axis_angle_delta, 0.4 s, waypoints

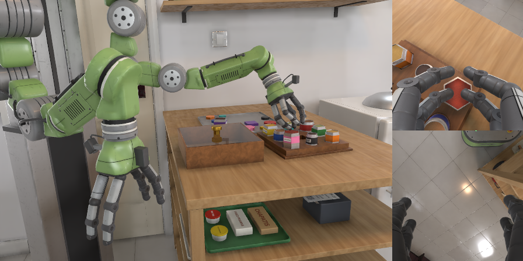R 451 -266 927, 0 0 -100, -1 100 0, 126, tips 18 -74 147, 18 74 147, -18 74 147, -18 -74 147. L 605 376 957, 55 -17 -82, -30 -95 0, 11, tips 18 15 145, 18 -12 144, -18 -13 144, -18 13 144. Base. Camera 830 -648 1226, -49 83 -27, 87 50 -4

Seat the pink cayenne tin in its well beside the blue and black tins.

right position: 0.0 0.0 0.0; rotation: 0.41 0.00 -0.91 0.6
left rotation: 0.39 0.48 -0.78 0.4; gripper: 2.3; thumb: 0.0 0.5 0.2; index: 0.0 -0.8 0.3; middle: 0.0 -0.8 0.3; ring: 0.0 0.8 0.3
base: 0.0 0.0 0.0
